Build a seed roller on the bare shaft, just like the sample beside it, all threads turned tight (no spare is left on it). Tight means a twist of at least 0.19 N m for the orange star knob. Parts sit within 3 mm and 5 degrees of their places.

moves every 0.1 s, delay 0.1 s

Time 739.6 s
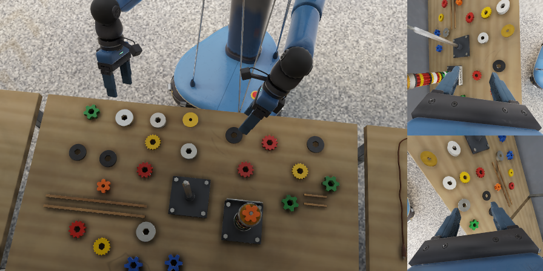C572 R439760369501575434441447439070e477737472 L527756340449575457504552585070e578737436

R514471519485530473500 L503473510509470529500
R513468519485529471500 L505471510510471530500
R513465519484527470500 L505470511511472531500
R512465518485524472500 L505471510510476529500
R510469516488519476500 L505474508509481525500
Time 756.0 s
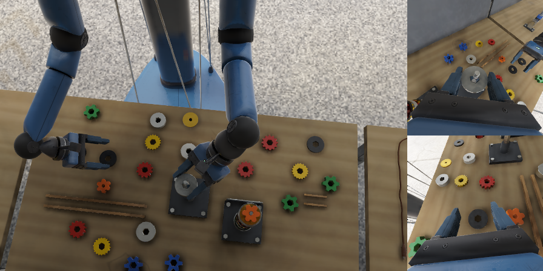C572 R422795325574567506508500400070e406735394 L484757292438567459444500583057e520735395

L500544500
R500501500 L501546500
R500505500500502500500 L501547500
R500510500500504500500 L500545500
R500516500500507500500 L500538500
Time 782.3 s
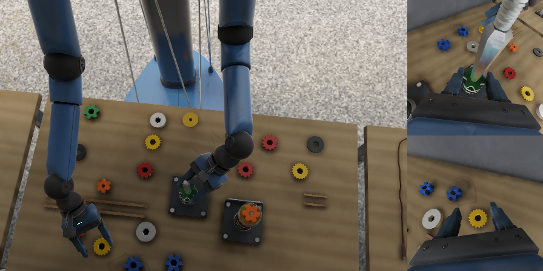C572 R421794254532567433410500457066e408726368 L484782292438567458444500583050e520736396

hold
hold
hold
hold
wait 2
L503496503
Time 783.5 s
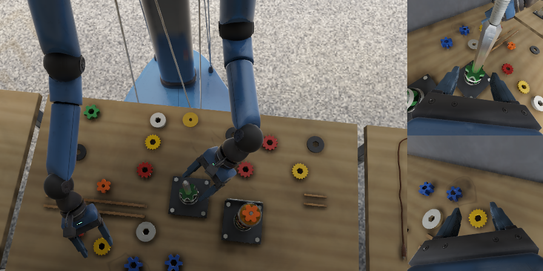C572 R421794254532567433410500457066e408726368 L494776298439567458443500582072e521737403

L548500520500494500500
L548504519500494500500
L548507518500493500500
L549508518500492500500
L549508518500492500500
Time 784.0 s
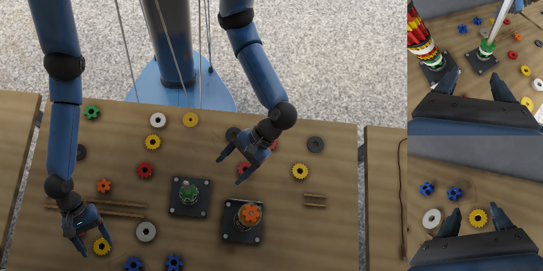C572 R421794254532567433410500457066e408726368 L520777309444567450433500574072e520737411

L549509518500492500500
L550509518500491499500
L550509518501491499500
L549509518501492500500
L550509518500492500500
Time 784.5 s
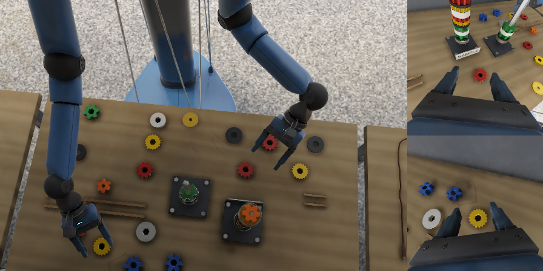C572 R421794254532567433410500457066e408726368 L547781319453567442422500563072e521737410

L550508518500492499500
L550509518501492499500
L550510518500492500500
L548511518500493500500
L543513515501495499500
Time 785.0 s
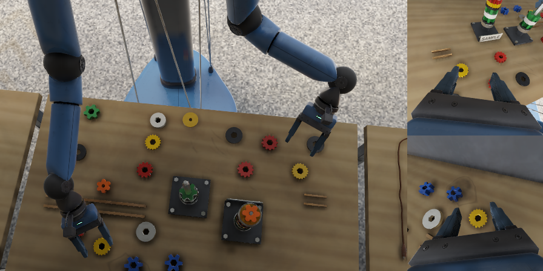C572 R421794254532567433410500457066e408726368 L577787330463566435413500550072e530736406

L534514512501496499500
L521514507
R500500500 L509513503
L503509501500499500500
L501505500
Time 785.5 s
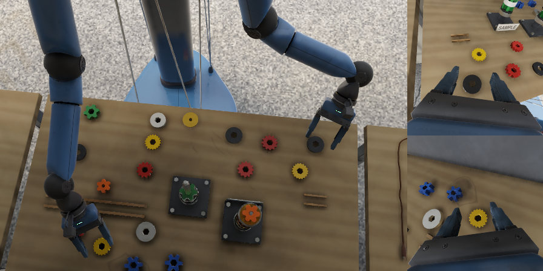C572 R421794254532567433410500457066e408726368 L587794333465567434411500546072e537735404

hold
hold
hold
L500504501
L499510501500499500500
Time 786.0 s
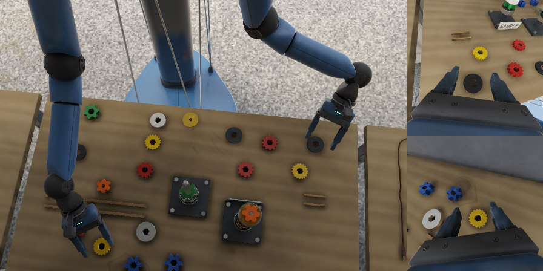C572 R421794254532567433410500457066e408726368 L587796333466567434411500546072e538735404

L499517500500497500500
L499522500500496500500
L500519501
L500512501
L500506500
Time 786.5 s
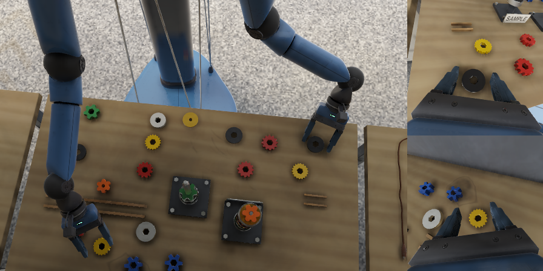C572 R421794254532567433410500457066e408726368 L587805333468567432409500542072e539735403

hold
hold
L500499501500500499460
L500499501500500500460
L500500500500500500460
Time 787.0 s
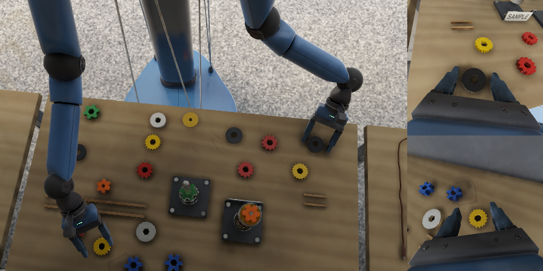C572 R421794254532567433410500457066e408726368 L587805334468567433409500542065e539735403

L500500500500500500460
L500500500500500500460
L500500500500500500490
L500500500500500500490
L500500500500500500490
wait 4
L500495500
L499488500
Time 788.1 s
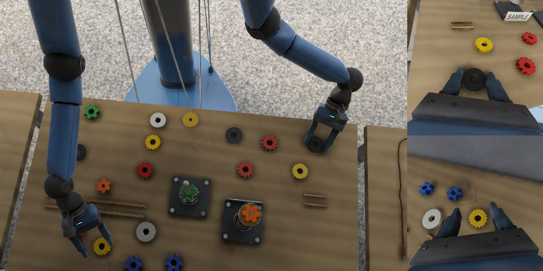C572 R421794254532567433410500457066e408726368 L587804333468567433409500542054e538735404

L496478498500501500500
L491470496
L480466492500503500500
L469466488500505500500
L463469486500506500500
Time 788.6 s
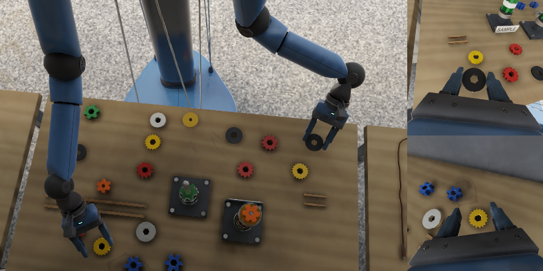C572 R421794254532567433410500457066e408726368 L579788330466568434411500546054e530736407

L460472485499506501500
L459473484499506501500
L459473484500507501500
L460474484500508501500
L459474484499508500500
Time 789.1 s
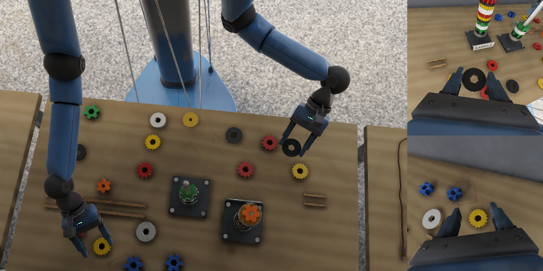C572 R421794254532567433410500457066e408726368 L556773321458567439418500557054e522737410

L459474484499508500500
L459473484499508501500
L459473484500508501500
L460474484500507500500
L460474484500507500500
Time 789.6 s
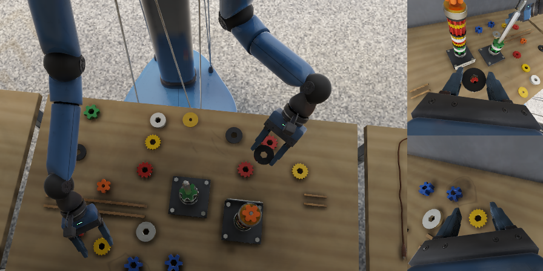C572 R421794254532567433410500457066e408726368 L531758312449568446428500569054e521737410

L460473484500508501500
L460473484499508501500
L459474484499507501500
L459476484500507500500
L458477483500507500500
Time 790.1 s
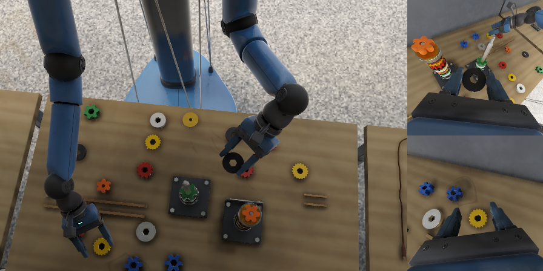C572 R421794254532567433410500457066e408726368 L511745304443567453437500578054e523736401

L457480482500506501500
L458485482500505501500
L462492483500505500500
L468497486499504500500
L478500490
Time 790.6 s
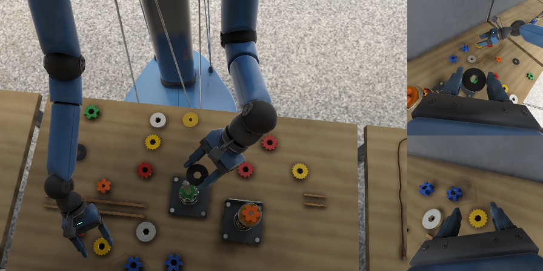C572 R421794254532567433410500457066e408726368 L489738294438567459445500584054e521734390

L486501494
L493501497
L497501498
hold
L499500500
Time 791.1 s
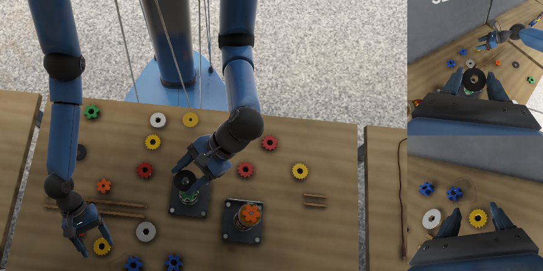C572 R421794254532567433410500457066e408726368 L484739292438567459445500584054e520734388

hold
hold
hold
L501504501
L501509501
L501516500
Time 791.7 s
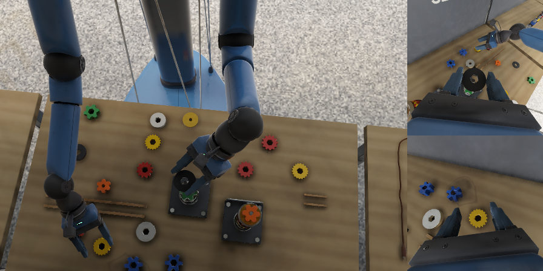C572 R421794254532567433410500457066e408726368 L484740292438567459445500584054e520734389

L500521500
L500520500
L500517500
L500519500
L500522501
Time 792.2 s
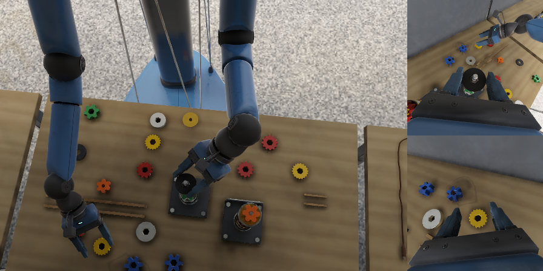C572 R421794254532567433410500457066e408726368 L484751292438567459445500584054e520735393

L500526501
R500500500 L500532500
R500504500 L500535500
R500509500 L500534500
R500517500 L500530501
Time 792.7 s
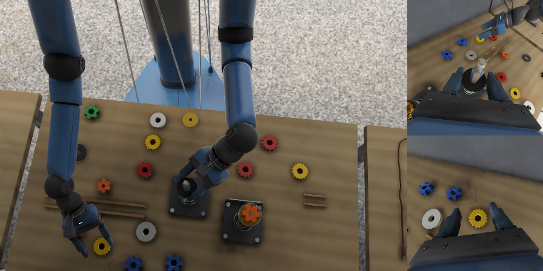C572 R421796254532567433410500457066e408726367 L484768292438567459445500584054e520736396

R500522499500501500500 L500526501
R500519500 L500518500
R500512500 L500510500
R499506500 L500504500
hold
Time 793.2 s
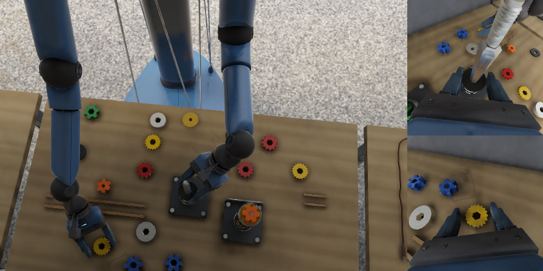C572 R421805254531567433409500458066e408722360 L484778292438567459445500584054e520736396

hold
R500499500500500500460 L500499501500500500515
R501500500500500500460
R501500500500500500460
hold
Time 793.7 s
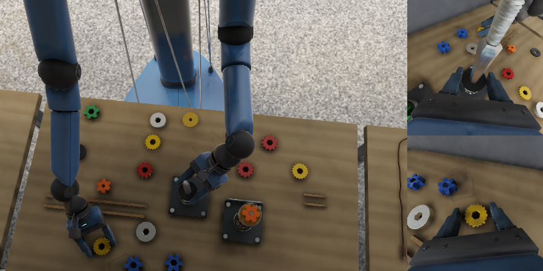C572 R421805254531567433409500458066e408722360 L484778292438567459445500584068e520736396

R499499501500500500460
R499499501500500500460
R500500500500500500490
R500500499500500500490
R500499500500500500490
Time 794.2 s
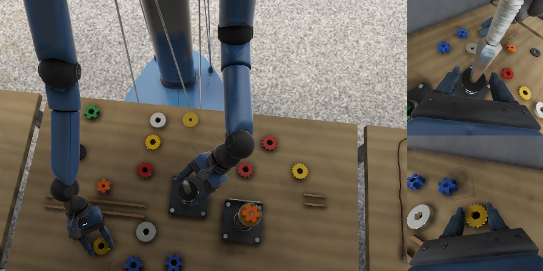C572 R421805254531567433409500458050e408722360 L484778292438567459445500584069e520736396

hold
hold
hold
hold
R501494500 L503497502
R501487500 L508493505
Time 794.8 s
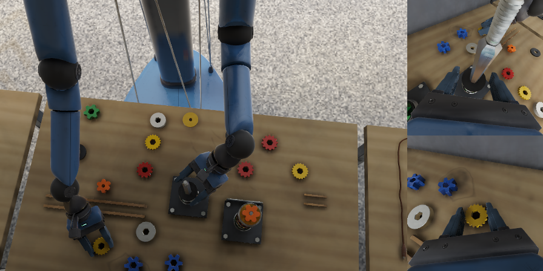C572 R421804254531567433409500458050e408723361 L485778293438567459445500584069e520736396

R504477503500499500500 L515487509
R508466506 L521484515
R517460512500497500500 L530488521
R525459518499496500500 L537495525500499500497
R530460521499495499500 L540502526500498500497
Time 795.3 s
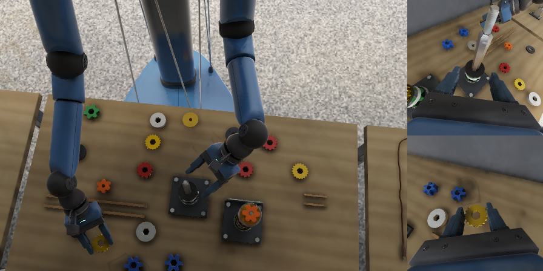C572 R426788257533567434411500455050e411730376 L496772300438567459445500583069e521737404

R532461521500495499500 L541508527501498500500
R533463521500494500500 L540512527501498500500
R534464522500494500500 L539514526500498500500
R534464522500493499500 L539514526500498500500
R534464522500493499500 L539514526500498500500
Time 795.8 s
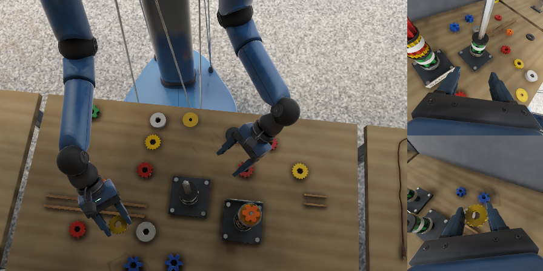C572 R444767270539567437415500447050e414734387 L519777315439566456442500581066e519737413

R534463522500493500500 L540514526500498499500
R534464522500494500500 L540515526501498499500
R535465522500494499500 L539517526501498500500
R536466522500494499500 L537517525500498500500
R538470521500494500500 L531518520
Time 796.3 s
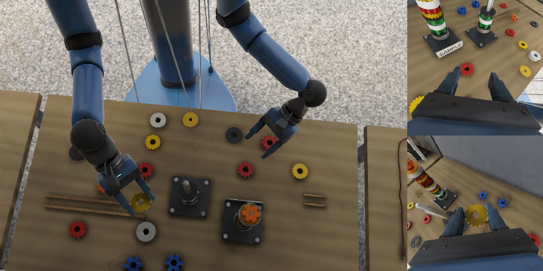C572 R465746283547567442423500437050e417734390 L542786331441566454438500579066e519737412

R541474520500495500500 L524518515501499499500
R540484516500496500500 L514516509
R537493511500496500500 L506513504
R528499507 L502508500
R518501504 L500504500
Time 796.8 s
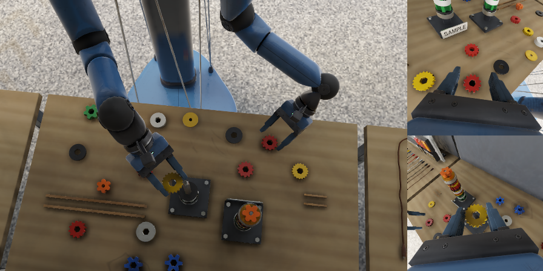C572 R485738291550567446427499431050e423733388 L549794335442567454437500578066e522737410

R510501502 L500502500
R504500501
R502500501
hold
hold
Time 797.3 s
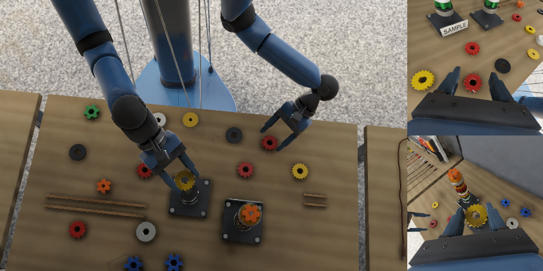C572 R488739292551567446427500431050e424733387 L549794335442567454437500578066e522737410

hold
R499504500
R498508499
R498515499
R500519500
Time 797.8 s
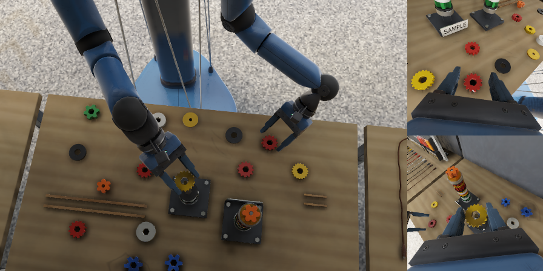C572 R487744291551567446427500431050e423734389 L549794335442567454437500578066e522737410

R500519500
R500517500
R500517501 L500501500500502500500
R500518501 L499503500500504500500
R499526500 L499506501500507500500
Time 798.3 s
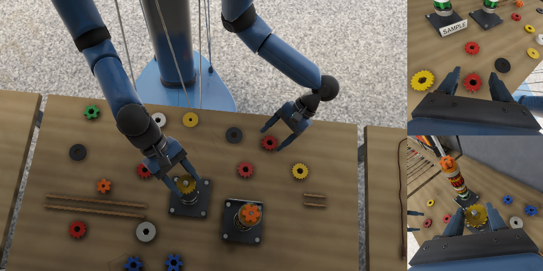C572 R488753291551567446427500431050e422735392 L549795335441567455440500580066e523737409

R499531500 L499508501500511500500
R499536501 L499508501500515500500
R499538501500500500500 L499509501500516500500
R499533501 L499511501500515500500
R499525500 L499511501500512500500
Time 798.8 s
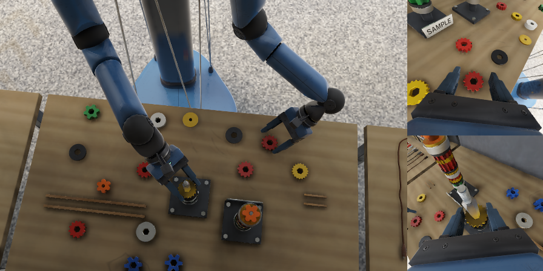C572 R488772291551567446427500431050e420735394 L549800336431567472463500593066e532736401

R499516500 L500511501500507500500
R499508500 L499510501
R499503501 L499506501
hold
L500500500
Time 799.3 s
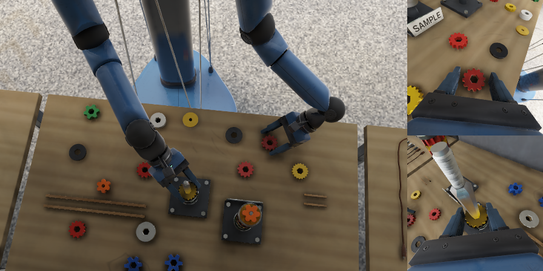C572 R488777291551567446427500431050e420735394 L548805336429567477469500595066e535735399

R499500500500500500519 L500500500500500500460
L500500500500500500460
L500499500500500500460
hold
L499499500500500500460
L500500500500500500490
L500500500500500500490
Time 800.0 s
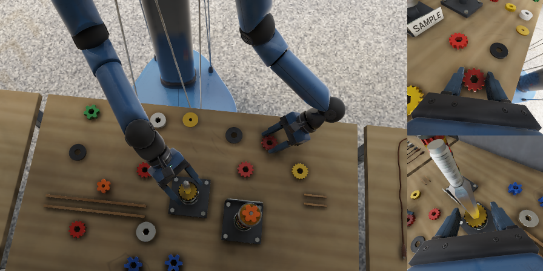C572 R487777291551567446427500431069e420735394 L548805336429567477469500595050e535735399

L500500500500500500490
hold
hold
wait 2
R497497503 L500494500
R494492507 L500486500
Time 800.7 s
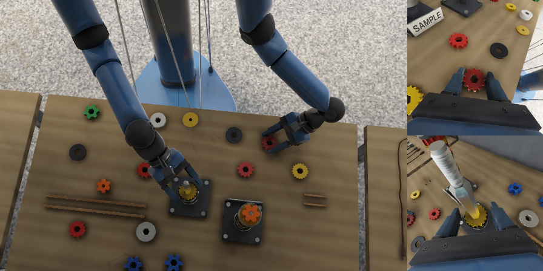C572 R487776292551567446427500431069e420735395 L548803336429567477469500595050e534735399

R489487514500499500500 L496476498
R484485522500497500500 L491466495
R480490533500494500500 L482460489
R479498542500490500497 L475459483500501500500
R481506547500486500500 L470460479500502500500
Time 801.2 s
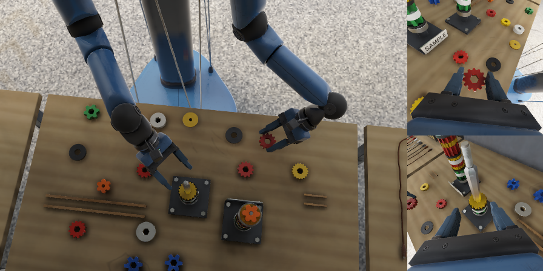C572 R478771307556567451434500425069e413737408 L541786331430567477469500595050e529736402

R484512547500484500500 L469462478500502501500
R485516546501484500500 L468463478
R486517546501483500500 L468464477500501501500
R486517547500482500500 L468464477499502501500
R485517547500483500500 L468464477499502501500
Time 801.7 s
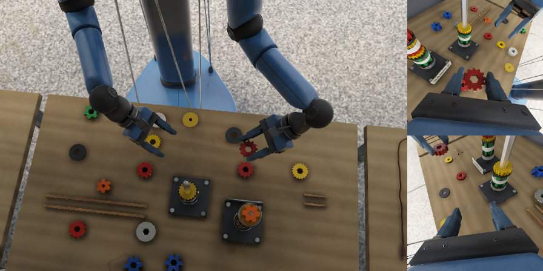C572 R470779333568567471461500408066e407736427 L524765319429567479472500596050e527736400

R485518546500484500500 L468464477
R486520544500485500500 L467464477500501500500
R488521538500488500500 L467464477500502500500
R491520528501491500500 L467466477500502501500
R495517516501495500500 L464470475
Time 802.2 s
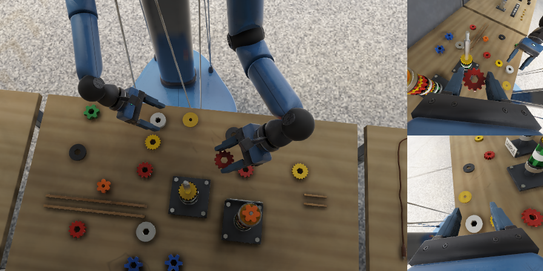C572 R462791355574567489485500401066e407733438 L503744304428567482475500597050e526734388

R498513507500498500500 L462475475500501500500
R499508502 L463484477
R499505500 L467493480499501501500
L475499486
L484501492
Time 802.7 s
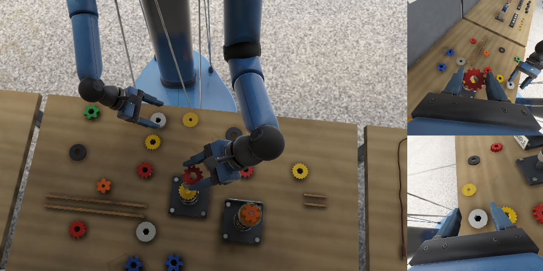C572 R462794356574567490486500401066e408733438 L486738294428567483477500597050e523730377

L492501496500500500500
L496500498
L498500499
hold
L500500500
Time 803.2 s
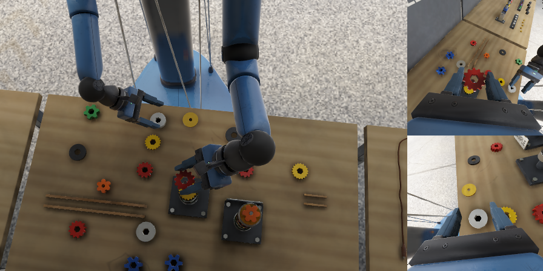C572 R462794356574567490486500401066e408733438 L484739293428567483477500597050e522730376

R500500500
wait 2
L501504500
L501510500
L500517500
L500522500
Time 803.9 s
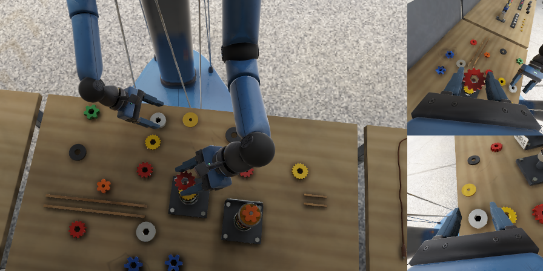C572 R462794356574567490486500401066e408733438 L484743293427567483477500597050e522730378

L500522500
L500519501
L500519500
R500500500 L500524500
R500504500 L500532500
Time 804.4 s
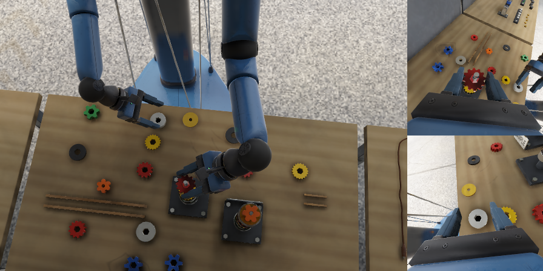C572 R462794356574567490486500401066e408733438 L484757293427567483477500597050e522731381

R500510500500499500500 L500538500
R500517500 L500536500
R499522499500499500500 L500530500
R499519499 L500521500
R500512500 L500512500
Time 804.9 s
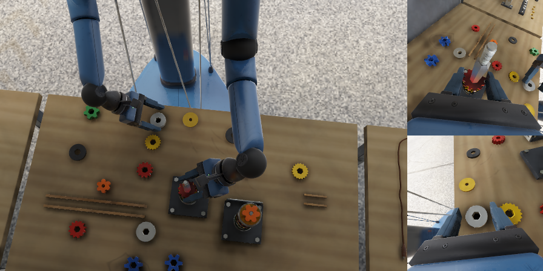C572 R462803356574567491488500401066e409734435 L484773293427567483477500597050e521732382

R500506501 L500505501
hold
hold
R500499500500500501460 L500499500500500500519
R500500500500500501460
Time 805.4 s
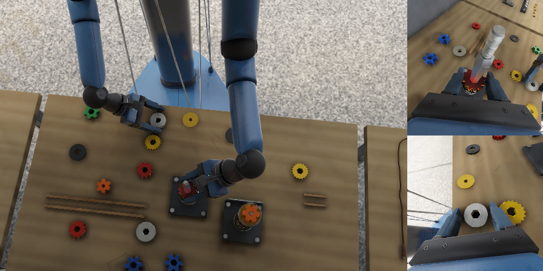C572 R462805356573567491488500401065e408734434 L484774293428567483477500597050e521732382

R500500500500500500460
R500500500500500500460
R500499500500500500490
R500499500500500500490
R500500500500500500490
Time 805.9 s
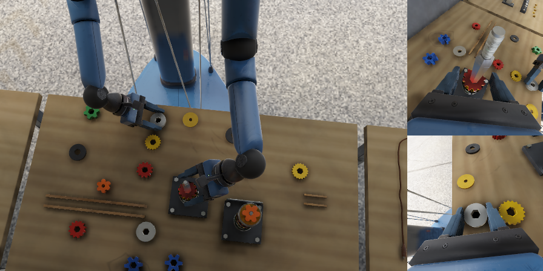C572 R462805356573567491488500401050e408734434 L484774293428567483477500597069e521732382

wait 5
R500494500
R500487500
R501478498
R503469493500501499500 L501499501
R506462485500503499500 L504496501
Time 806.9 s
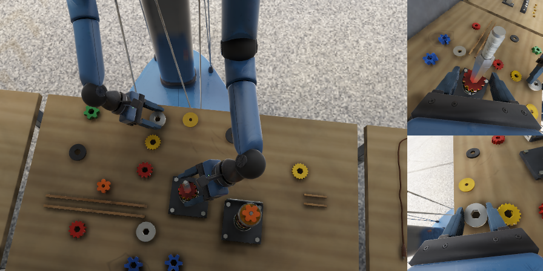C572 R462795354574567490487500401050e408733436 L484774293428567483477500597069e521732383

R508459476500504500500 L509492503
R510460471500504500500 L517485508500499500500
R512461469500505500500 L523481515
R512462467500506500500 L524484528500497500500
R512462467500506499500 L521490541500496500497
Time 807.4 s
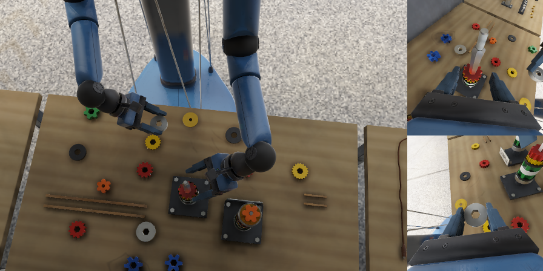C572 R467776340572567484479500402050e408736426 L492767298428567481475501597069e523734390

R512462467500506499500 L513497549500495500500
R512462467500506500500 L505502552501495500500
R511463467499506500500 L492509548501494500500
R511463466499507500500 L478516541500494500500
R513464465500506500500 L466520531500494500500
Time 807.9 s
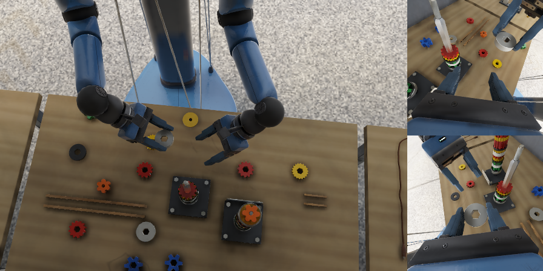C572 R474755322570567476468500405050e412737408 L495768324431567474465500594066e518737420

R514466464500506500500 L459521521500493501500
R516470462500506500500 L455522514500493501500
R518476462500505500500 L454522510500494500500
R519486465500504500500 L454523508500494500500
R518494470 L454523508500494501500
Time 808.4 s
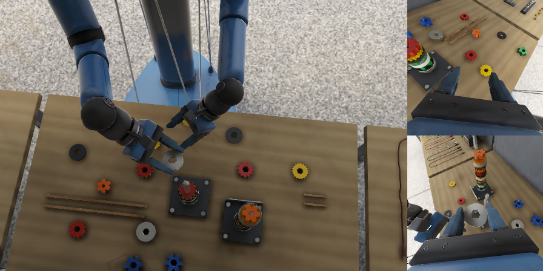C572 R484739300567567469457500410050e420733386 L469781334435567465453500588066e524735432

R513499478499502500500 L459523507500496501500
R508501487 L468523506500497500500
R505501493 L480519503500498500500
R502500497 L491515501
R501500499 L497510500
